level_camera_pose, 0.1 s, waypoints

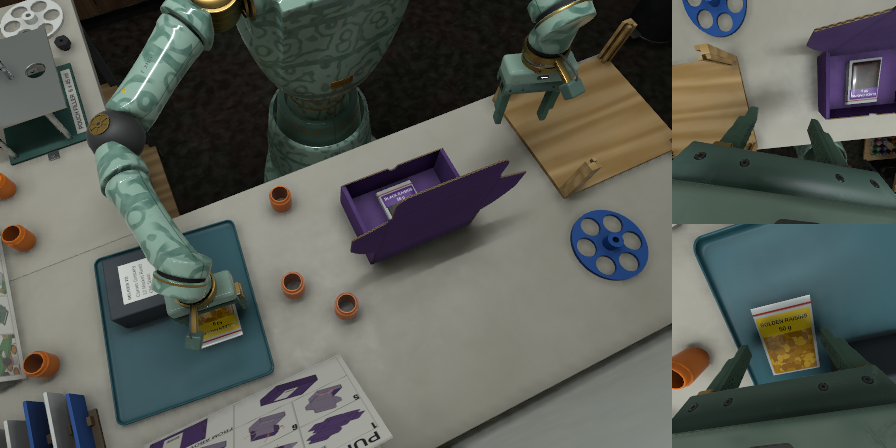R -219 869 199, 2 100 -4, -95 0 -32, 96. L 343 696 525, 7 99 -13, -100 6 -7, 70. Camera 907, 1 92 40, 100 -1 0
R445717300502600496405500468096 L586674381507599487400506493070

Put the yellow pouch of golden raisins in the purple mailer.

R445721301501600496406500467096
